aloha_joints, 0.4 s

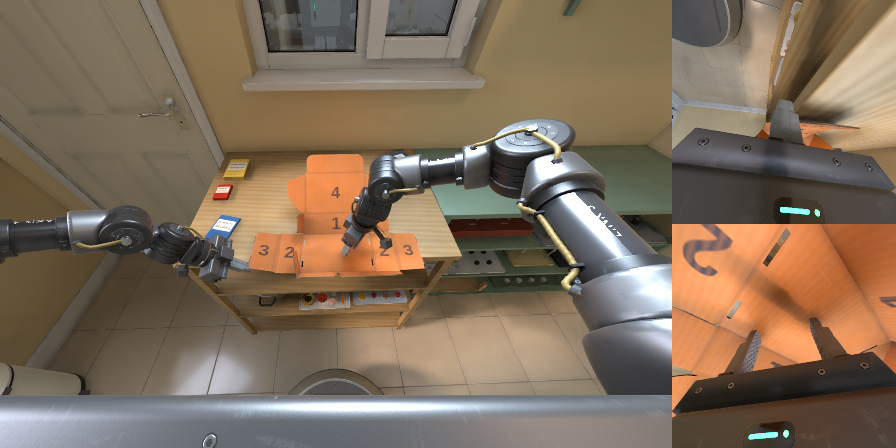R joints 90 12 -113 94 -54 -7 113, 536 -47 17, 13 20 -97, -84 55 0, 69. L joints 87 60 -120 116 -30 0 52, 447 260 17, 15 -54 -83, 99 11 11, 0. Torso joints 729. Base. Head 0 50. Camera 124 2 601, 64 0 -76, 0 -100 0
[1.522, 1.048, -2.090, 2.024, -0.516, -0.007, 0.916, 0.00, 1.579, 0.216, -1.978, 1.634, -0.942, -0.115, 1.979, 0.63, 0.729, 0.000, 0.000, 0.000, 0.000, 0.873]

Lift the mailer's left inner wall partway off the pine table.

[1.738, 0.941, -2.047, 2.183, -0.669, -0.044, 1.227, 0.00, 1.561, 0.211, -1.986, 1.621, -0.929, -0.123, 1.964, 0.63, 0.727, 0.000, 0.000, -0.001, 0.001, 0.873]
